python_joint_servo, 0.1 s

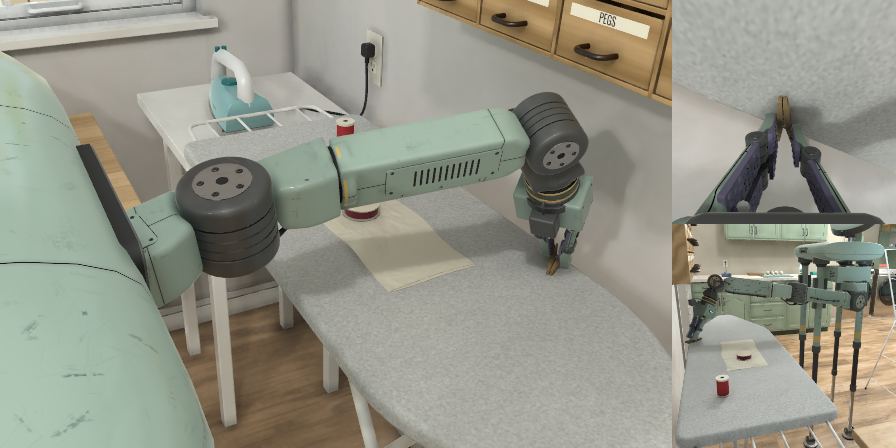R joints 73 100 95 31 102 74 -49, 313 -815 905, 25 -45 -86, 83 55 -4, 14. Torso joints 590. Camera -326 -158 1429, 78 -39 -49, -44 -90 1
arm.servo_j([1.266, 1.751, 1.658, 0.535, 1.778, 1.283, -0.860])
arm.gripper.move(0.014)
torso.move(0.590)

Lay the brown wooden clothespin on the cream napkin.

arm.servo_j([1.253, 1.755, 1.659, 0.564, 1.779, 1.289, -0.874])
arm.gripper.move(0.000)
